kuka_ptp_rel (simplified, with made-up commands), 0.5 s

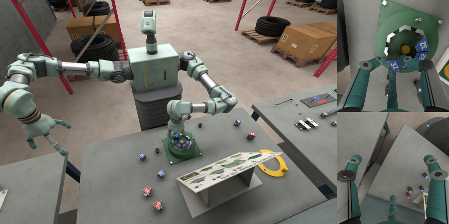R joints -14 112 21 95 -106 114 65, 385 -521 1153, 0 0 -100, 0 100 0, 142, tips 0 -82 147, 71 41 147, -71 41 147. L joints 78 18 -83 117 -141 123 100, 385 26 952, -1 2 -100, 71 70 0, 25, tips 0 26 148, 15 -10 147, -14 -10 146. Torso joints 404. Base. Camera 860 -167 1702, -65 20 -73, 30 95 0

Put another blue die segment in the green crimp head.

R: PTP_REL {A1 0.03, A2 0.00, A3 0.01, A4 0.06, A5 -0.01, A6 0.02, A7 0.05}
L: PTP_REL {A1 0.22, A2 -0.81, A3 -1.13, A4 -0.28, A5 -0.88, A6 0.73, A7 1.12}
L: GRIP(10.0)
